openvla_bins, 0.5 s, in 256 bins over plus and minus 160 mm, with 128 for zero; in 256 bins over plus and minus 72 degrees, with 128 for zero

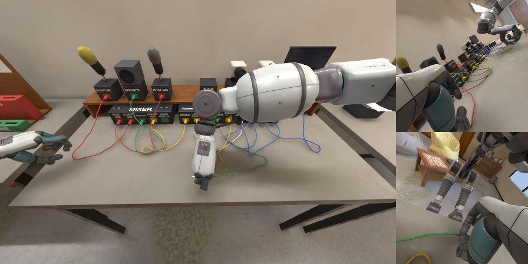R 23 160 465, -1 71 70, -23 68 -69, 0, tips 24 46 133, 28 66 135, 9 55 81. L -511 81 511, 39 39 83, -68 74 -2, 9, tips 24 -38 133, 26 -79 135, 8 -54 93. Base. Head 0 45. Camera 484, 0 -71 -71

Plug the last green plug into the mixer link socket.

95 89 146 128 153 154 0 128 128 128 128 128 128 128 128 128 128 128 128 128 128 128 20 128 128 128 128 128 128 128 128 128 128 128 128 128 128
